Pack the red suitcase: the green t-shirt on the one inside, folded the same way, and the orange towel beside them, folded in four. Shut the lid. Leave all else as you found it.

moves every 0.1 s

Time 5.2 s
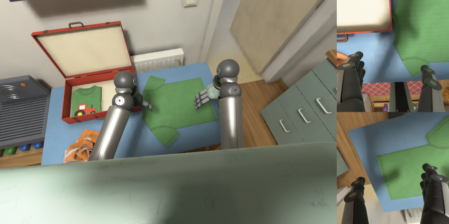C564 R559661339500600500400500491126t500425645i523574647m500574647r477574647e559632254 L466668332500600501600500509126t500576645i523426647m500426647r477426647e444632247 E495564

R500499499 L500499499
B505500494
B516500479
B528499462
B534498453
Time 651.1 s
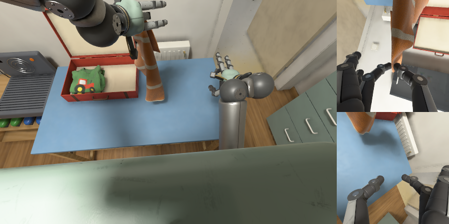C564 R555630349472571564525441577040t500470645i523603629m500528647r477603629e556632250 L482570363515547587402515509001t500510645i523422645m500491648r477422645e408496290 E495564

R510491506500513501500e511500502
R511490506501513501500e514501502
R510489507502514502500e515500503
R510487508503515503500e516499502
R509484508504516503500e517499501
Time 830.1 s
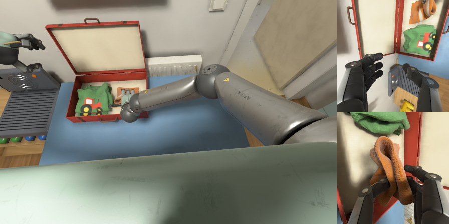C564 R453677354477566572490425566008t500492644i523533647m500518646r477517647e539587313 L386599351504582557503557418045t500532645i523469647m500469647r477470647e361538238 E495564

R502511502497502497500e489506492
R501511502497502497500
R500510503496501498500
R502510503496501498500
R502509502496501498500
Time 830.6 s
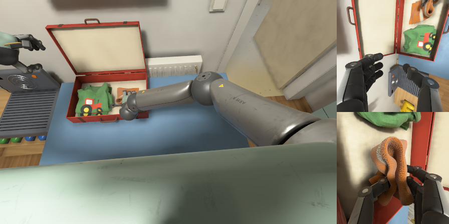C564 R453684356482572568488430571008t500492644i523533647m500517646r477517647e536590309 L386599351504582557503557418045t500532645i523469647m500469647r477470647e361538239 E495564

R501507502496501498500m500492498
R501505502497501498500
R501503500
hold
L501499499
hold
R502498500
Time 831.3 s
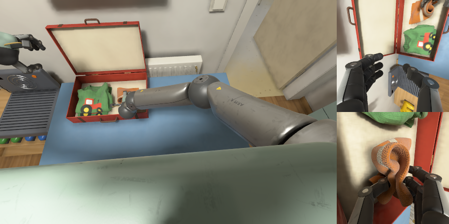C564 R453686356484574565488433573008t500492643i523533647m500518646r477517647e533592307 L386599351504582557503557418045t500532645i523469647m500469647r477470647e361538239 E495564

R502493499501499501500
R501487497503499502500
R501483497504498503500
R501480497505498504500e509490510
R501477498506498505500e509486512
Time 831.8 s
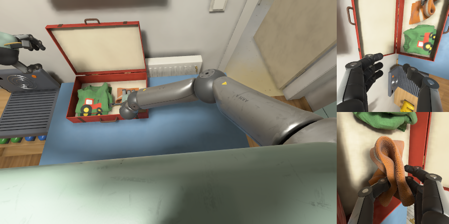C564 R453679356480570569489429569008t500492643i523533647m500518646r477517647e538589311 L386599351504582557503557418045t500532645i523469647m500469647r477470647e361538238 E495564

R500476498505497505500
R501476500504497504500
R500476502503498504500
R499475507502498504500
R498475512501498503500e505485508
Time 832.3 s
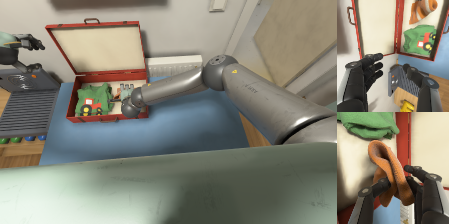C564 R452666357471563572492424564008t500492643i523533647m500518646r477517647e544581317 L385599351504582557503557418045t500532645i523469647m500469647r477470647e361538238 E495564

R497474518500499503500e503484507
R496474521500499503500e504484507
R496475523501498504500
R496475523501498504500
R496474522
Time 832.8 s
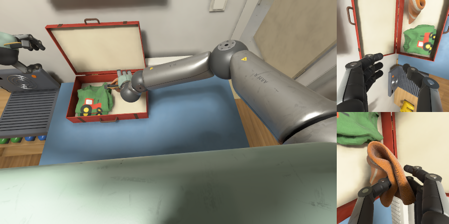C564 R450653368465561571495423563008t500492643i523533647m500518646r477517647e547573321 L385599350504582557503557418045t500532645i523469647m500469647r477470647e361538238 E495564

R497474521501499502500e500487504
R497474520501499502500e498485504
R497475520501499502500
R497479520
R498485521501500501500
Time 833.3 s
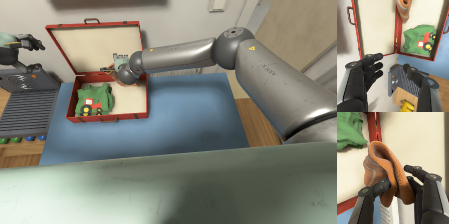C564 R447641380462559572496422562008t500492643i523533647m500518646r477517647e547566323 L385599350504582557503557418045t500532645i523469647m500469647r477470647e361538238 E495564

R498491520502500501500
R499496519
R499500519e489500497
R500501518e488500497
R500502516e488501497
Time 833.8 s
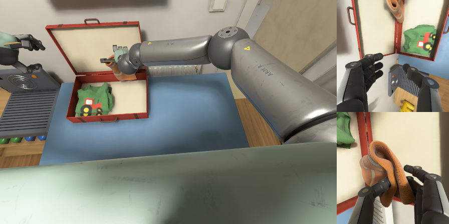C564 R446640391462558572496421561008t500492643i523533647m500518646r477517647e543566322 L385599350504582557503557418045t500532645i523469647m500469647r477470647e361539238 E495564

R500503514
R501501508
hold
hold
hold
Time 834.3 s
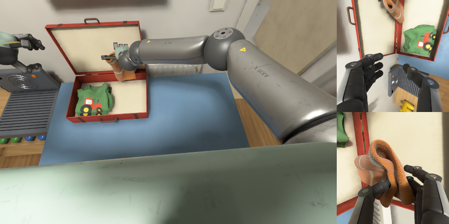C564 R445640395462557572496421561008t500492643i523533647m500518646r477517647e541566321 L386599350504582557503557418045t500532645i523469647m500469647r477470647e361538238 E495564

hold
hold
hold
hold
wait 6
R498500497
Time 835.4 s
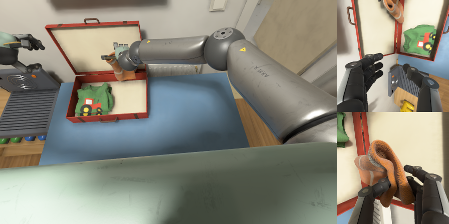C564 R445640395462557573496421561008t500492643i523533647m500518646r477517647e541566321 L385599350504582557503557418045t500532645i523469647m500469647r477470647e361538238 E495564

R496501494
R495503492
R497504491
R499506490
R500506490
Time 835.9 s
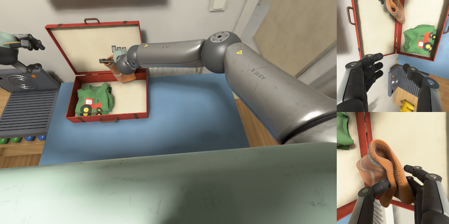C564 R443643392462557573496421561008t500492643i523533647m500518646r477517647e540568320 L386599350504582557503557418045t500532645i523469647m500469647r477470647e361538238 E495564

R501506492
R501505493
hold
R501500498
hold
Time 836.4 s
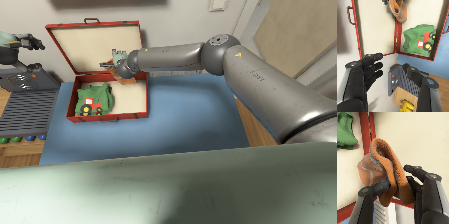C564 R443645389462557573496421561008t500492643i523533647m500518646r477517647e540569320 L386599350504582557503557418045t500532645i523469647m500469647r477470647e361538238 E495564

hold
hold
hold
hold
hold
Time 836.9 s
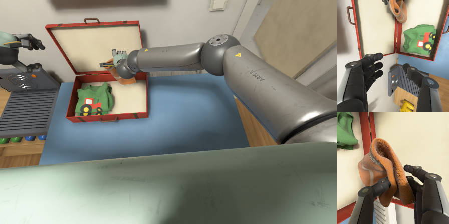C564 R443645389462557573496421561008t500492643i523533647m500518646r477517647e540570320 L386599350504582557503557418045t500532645i523469647m500469647r477470647e361538238 E495564

hold
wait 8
R502500495
R502501492499500500500
R503503489
R504503488
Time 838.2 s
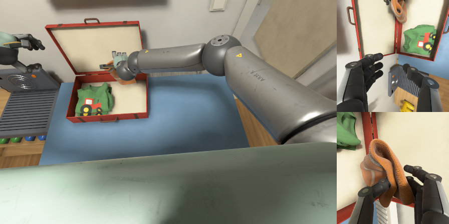C564 R443646387462558572496421562008t500492643i523533647m500518646r477517647e541570320 L386599350504582557503557418045t500532645i523469647m500469647r477470647e361538238 E495564

R504505488499500500500e501502499
R504506487e499502499
R503508486499500499500e499502499
R504509486
R504510487500501499500
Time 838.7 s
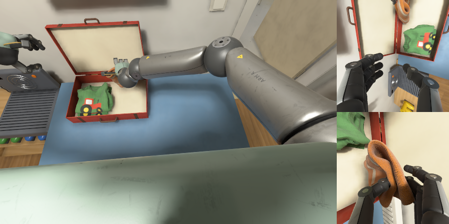C564 R445651380463560571495422563008t500492643i523533647m500518646r477517647e542571320 L385599350504582557503557418045t500532645i523469647m500469647r477470647e361538238 E495564

R505511487499501499500
R505512487499501499500
R505513487500501498500
R505514487
R504514487500500499500
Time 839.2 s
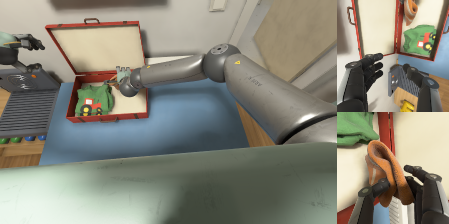C564 R447658374465561571494423563008t500492643i523533647m500518646r477517647e542576319 L385599350504582557503557418045t500532645i523469647m500469647r477470647e361538238 E495564

R505514488499500498500e495506496
R505513488500501498500
R505512489500501498500
R505513489500501498500
R504511491500501498500
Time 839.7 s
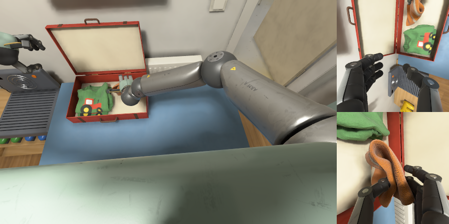C564 R449666368469562572492423564008t500492643i523533647m500518646r477517647e541580317 L385599350504582557503557418045t500532645i523469647m500469647r477470647e361538238 E495564

R504511491500501498500
R504510491500502498500
R504508492500502498500
R503507493
R503506494500500499500
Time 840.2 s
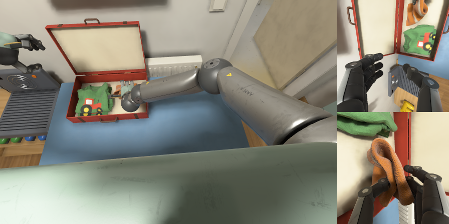C564 R451672364473564572491424564008t500492643i523533647m500518646r477517647e540584315 L385599351504582557503557418045t500532645i523469647m500469647r477470647e361538238 E495564

R502503496500500499500
hold
hold
hold
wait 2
R502501497500501499500e495500498
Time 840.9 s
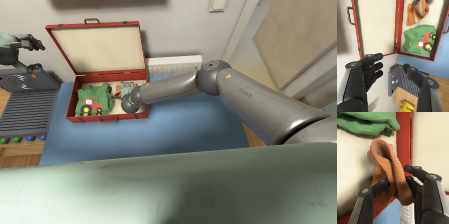C564 R451673363473564572491424564008t500492643i523533647m500518646r477517647e540584314 L385599351504582557503557418045t500532645i523469647m500469647r477470647e361538238 E495564

R502502494499501499500e495501498
R502503491499501499500
R504505489499501498500
R504505488499501498500
R503504488499502498500
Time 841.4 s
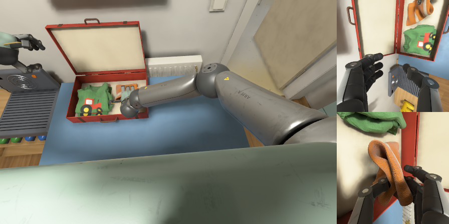C564 R452676358477566572490425566008t500492643i523533647m500518646r477517647e539586313 L385599351504582557503557418045t500532645i523469647m500469647r477470647e361538238 E495564

R503504487498502498500
R503504487498502498500
R503504488497502498500
R503502489497502499500
R503502490498502499500
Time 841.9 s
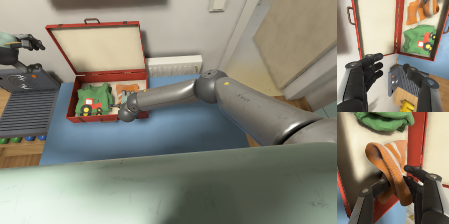C564 R453678352482570569490429569008t500492644i523533647m500518646r477517647e539590311 L386599351504582557503557418045t500532645i523469647m500469647r477470647e361538238 E495564

R502501491499501499500
R501500494
hold
hold
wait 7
R501501505497500500500e496497500
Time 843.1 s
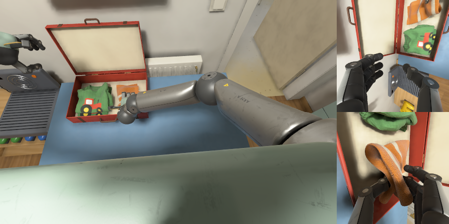C564 R454679351483570569490429570008t500492644i523533647m500518646r477517647e539591310 L386599351504582557503557418045t500532645i523469647m500469647r477470647e361538238 E495564

R501504509494500499500
hold
R501500501
hold
hold
Rt500495501i500509500m500506500r500504499
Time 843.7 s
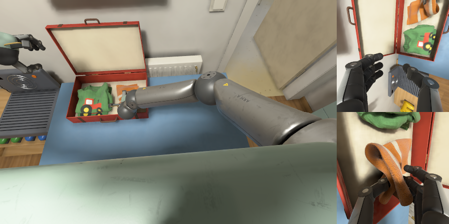C564 R454680353483574565489433573008t500492644i523533647m500518646r477517647e538591310 L386599351504582557503557418045t500532645i523469647m500469647r477470647e361538238 E495564

Rm500509502r500507501
Ri500509500m500509502r500509502
Ri500509500m500509502r500509502
Ri500509500m500509502r500509502
Ri500509499m500509501r500509501
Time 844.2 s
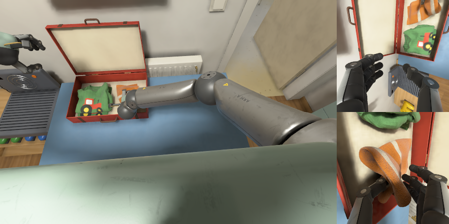C564 R454680353483574565489433573025t500487645i523546647m500530648r477528649e538591310 L385599351504582557503557418045t500532645i523469647m500469647r477470647e361538238 E495564

Ri500507500m500509501r500508501
Ri500506500m500508500r500507500
Rm500508500r500507500
Rm500507499r500506499
Rm500507499r500506499
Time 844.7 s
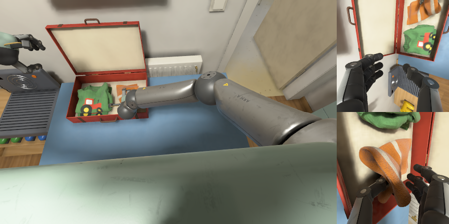C564 R454680353483574565489433573037t500487645i523554647m500542649r477539649e538591310 L386599351504582557503557418045t500532645i523469647m500469647r477470647e361538238 E495564

Rm500506499r500506499
R502499499m500507499r500507499
R507497497499500500500m500507499r500507499
R512495495498500500500m500507499r500507499
R515493494498500500500r500507499
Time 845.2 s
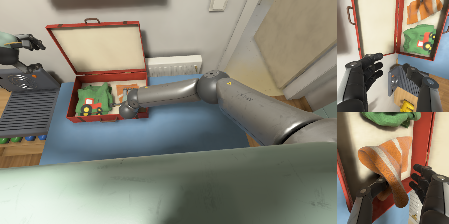C564 R456679352483575564489434574047t500487645i523554647m500552647r477548648e541591311 L386599351504582557503557418045t500532645i523469647m500469647r477470647e361538238 E495564

R515491493497500500500r500506499
R516490491496500499500
R516489489496501499500e514501503
R517487488496501499500
R517485487495501499500
